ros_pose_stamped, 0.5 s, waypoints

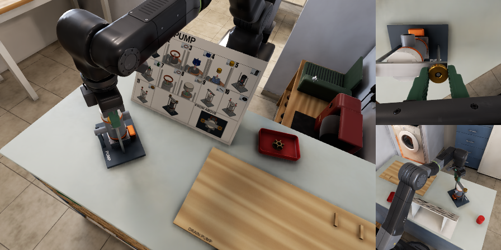R 734 -144 198, 0 0 -100, 53 85 0, 29. Base. Camera 962 153 646, -55 -22 -80, -48 88 9
pose: {position: {x: 0.7339, y: -0.1444, z: 0.1985}, orientation: {x: -0.277, y: -0.961, z: 0.000, w: 0.001}}
gripper: {position: 0.0288}
base: {forward: 0.0000, left: 0.0000, turn_left: 0.000}

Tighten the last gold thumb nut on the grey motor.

pose: {position: {x: 0.7340, y: -0.1444, z: 0.1977}, orientation: {x: -0.767, y: -0.642, z: 0.000, w: 0.002}}
gripper: {position: 0.0189}
base: {forward: 0.0001, left: -0.0002, turn_left: -0.001}
